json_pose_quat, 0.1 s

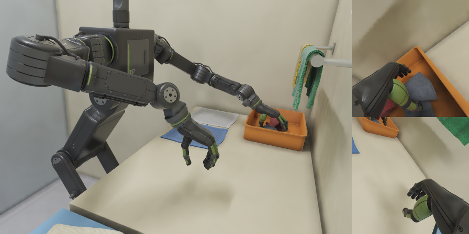R 456 -256 929, 1 0 -100, 89 45 0, 34, tips 15 22 124, 21 71 125, 4 71 126, -12 72 121, -27 73 109. L 642 297 857, 28 0 -96, -96 0 -28, 88, tips 15 6 124, 21 -97 126, 4 -97 125, -13 -97 122, -28 -97 106. Base. Camera 636 -880 1293, -36 87 -34, 92 40 5
{"right": {"position": [0.456, -0.256, 0.929], "rotation": [0.003, 0.525, 0.851, 0.000], "gripper": 0.034, "thumb": [0.015, 0.022, 0.124], "index": [0.021, 0.071, 0.125], "middle": [0.004, 0.071, 0.126], "ring": [-0.012, 0.072, 0.121], "little": [-0.027, 0.073, 0.109]}, "left": {"position": [0.642, 0.297, 0.857], "rotation": [0.098, -0.699, 0.701, -0.098], "gripper": 0.088, "thumb": [0.015, 0.006, 0.124], "index": [0.021, -0.097, 0.126], "middle": [0.004, -0.097, 0.125], "ring": [-0.013, -0.097, 0.122], "little": [-0.028, -0.097, 0.106]}, "base": [0.000, 0.000, 0.000]}

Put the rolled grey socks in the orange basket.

{"right": {"index": [0.021, 0.071, 0.126], "little": [-0.027, 0.074, 0.109]}, "left": {"position": [0.641, 0.297, 0.858], "rotation": [0.097, -0.700, 0.701, -0.096], "gripper": 0.086, "thumb": [0.015, 0.004, 0.125], "middle": [0.004, -0.096, 0.125], "ring": [-0.013, -0.098, 0.122]}}
